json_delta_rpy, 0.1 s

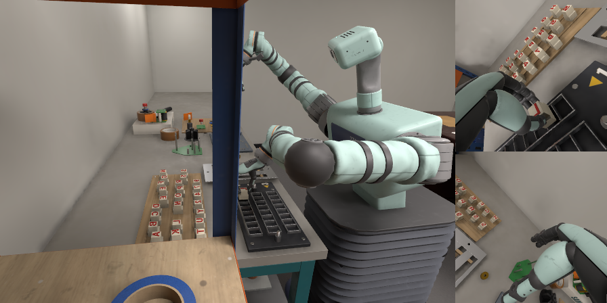R 468 -340 323, 0 0 -100, 100 0 0, 81, tips 13 -10 103, 18 89 104, 3 90 105. L 472 -12 52, 3 -1 -100, -100 -3 -3, 18, tips 12 -24 104, 18 -54 105, 4 -55 105. Base. Camera 637 689 470, -14 -92 -37, -99 15 2

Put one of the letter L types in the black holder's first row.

{"left": {"position": {"x": 0.0, "y": 0.0, "z": -4.4}, "grip": 0.03}}
